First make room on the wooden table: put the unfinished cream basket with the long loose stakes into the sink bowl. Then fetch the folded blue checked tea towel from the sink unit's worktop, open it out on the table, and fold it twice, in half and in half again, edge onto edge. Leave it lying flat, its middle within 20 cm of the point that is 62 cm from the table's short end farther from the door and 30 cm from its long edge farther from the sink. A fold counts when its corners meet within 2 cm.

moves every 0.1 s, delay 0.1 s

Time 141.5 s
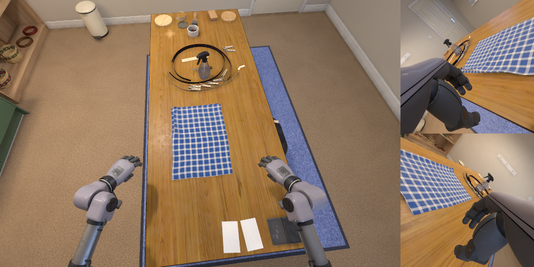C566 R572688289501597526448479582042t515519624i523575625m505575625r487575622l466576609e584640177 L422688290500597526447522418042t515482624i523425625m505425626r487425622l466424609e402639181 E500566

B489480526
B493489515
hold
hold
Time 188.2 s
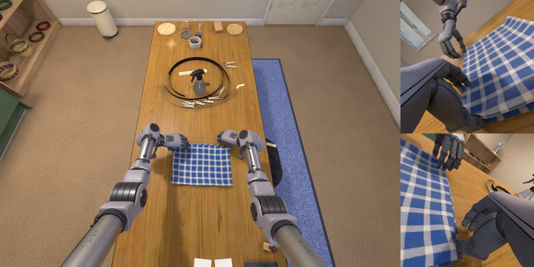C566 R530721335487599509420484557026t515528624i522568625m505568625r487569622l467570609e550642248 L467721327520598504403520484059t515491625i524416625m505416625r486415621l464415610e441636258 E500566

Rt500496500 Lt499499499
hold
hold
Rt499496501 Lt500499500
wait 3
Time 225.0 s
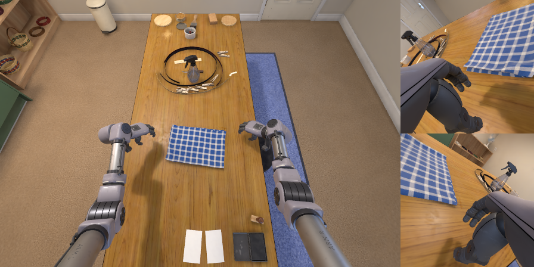C566 R562714344489599510424485564050t515515625i523579625m505579625r486579622l465579609e567634257 L424704336499600499429499430059t515490624i524416625m505416625r486416622l464416609e424642244 E500566

R512500496499498500500 L493498508501496499500
R507499498 L496499504
hold
hold
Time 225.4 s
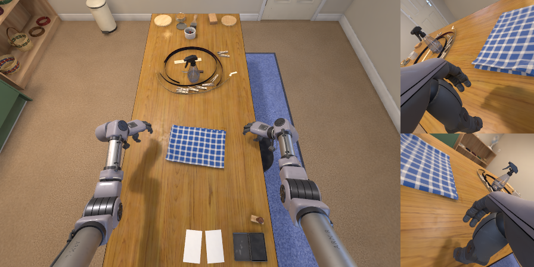C566 R568714343489599509422486562050t515514625i523579625m505579625r486579622l465579609e571631259 L421703339501600500432500426059t515490624i524416625m505416625r486416622l464416609e422640247 E500566

hold
R500498499t500497500i500503500m500503500r500504500l499503500 L501498499t500503500i500497500m500497500r500497500l499497500
R500494498t500493500i501507500m500507500r499507500l499507500 L500495498501500500500t500507500i501493500m500493500r499493500l499496500
R500489496501501500500t500490500i501509500m500510500r499510500l498508500 L499492497502499499500t500510500i501491500m500490500r499490500l499495499
R500484494501502501500t500489500i501510500m500511500r499510500l499507499 L499489496502499498500t500511500i501490500m500489500r499490500l498491497
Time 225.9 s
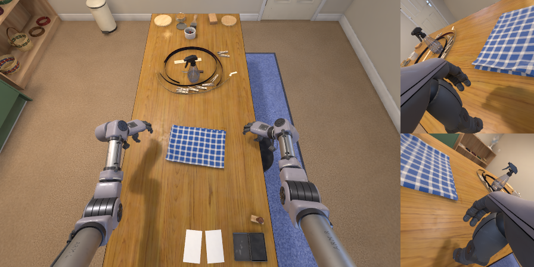C566 R567712343489599509423486562056t515512625i524582625m505582625r486583622l464583609e571633257 L421702339501600500432501426065t515493624i524413625m505413625r486413622l463412609e421640246 E500566

R500481493500503501500t500489500i501510500m500511500r499510500l499506498 L499487495502500498500t500511500i501492501m500489500r499490500l498492497
R500479493501503501500t500491500i501509500m500509500r499509500l498507497 L499484495503500498500i501493500r499493500l498493497
R499479492501503501500l499507497 L499485495503499497500l499495498
R499478491501503501500l499506497 L499485495503499497500
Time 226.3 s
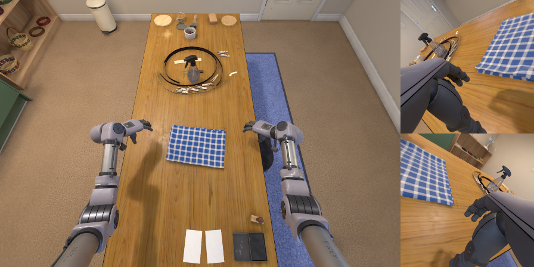C566 R567705340489599510425485564080t515499625i525594625m505595625r485594622l463589609e573639246 L421697338503600504433505426090t515506625i525401626m505400626r485401622l462404607e418642241 E500566

R500478493501503501500 L498485495503499498500i500499500
R500479493500503501500 L499484495503499497500
R500479492500503501500 L499485494502499497500
R499479492501503501500 L499485495502500498500
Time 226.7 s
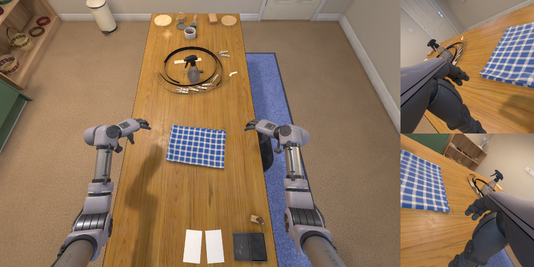C566 R567694336488598512429483568088t514496625i525598625m505598625r485598622l462593608e575643238 L421689335508599509435512425094t515508624i526398626m505398625r484399622l461402605e414643235 E500566

R500478493501503501500 L499485495503500498500
R500478493501503501500 L499485495503499497500
R500480493501503501500 L498486495502499497500
R500483494500502501500 L499487496502500498500
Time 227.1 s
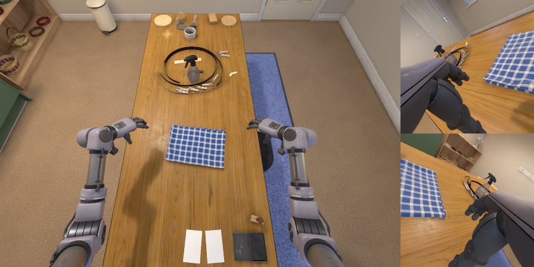C566 R567685333487598515432481571088t514496625i525598625m505598625r485598622l462593608e578644231 L420683333511599513436517425094t515508624i526399626m505398625r484399622l461402605e410643231 E500566

R500487496500502501500 L499491497502500499500
R500491498 L500494499
R500497498
R500499500 L500499500
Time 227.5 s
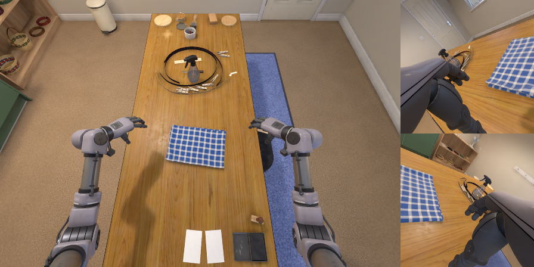C566 R567679331487598515435480573088t514496625i525598625m505598625r485598622l462593608e580644228 L420678332513598516436520426094t515508624i526399626m505398625r484399622l461402605e407643228 E500566

L500500500500500499500
hold
hold
hold
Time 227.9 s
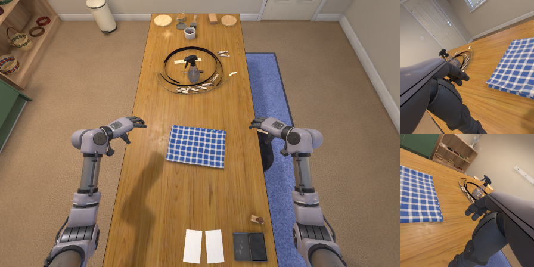C566 R567678331487598515435480573088t514496625i525598625m505598625r485598622l462593608e580644228 L420678332513598516437521426094t515508624i526399626m505398625r484399622l461402605e407642228 E500566

hold
hold
hold
hold
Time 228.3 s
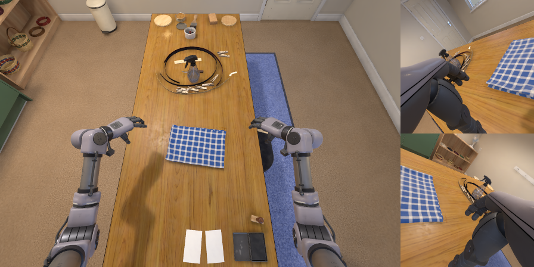C566 R567678331487598515435480573088t514496625i525598625m505598625r485598622l462593608e580644228 L420678332514598516437521426094t515508624i526399626m505398625r484399622l461402605e406642228 E500566

hold
hold
hold
hold
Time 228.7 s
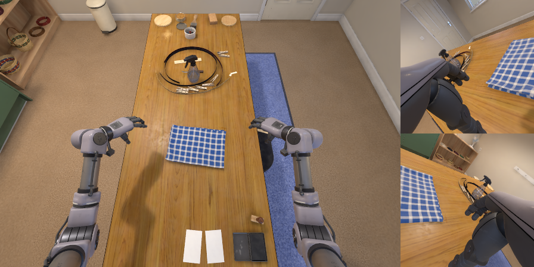C566 R567678331487598515435480573088t514496625i525598625m505598625r485598622l462593608e580644228 L420678332514598516437521426094t515508624i526399626m505398625r484399622l461402605e407642228 E500566

done
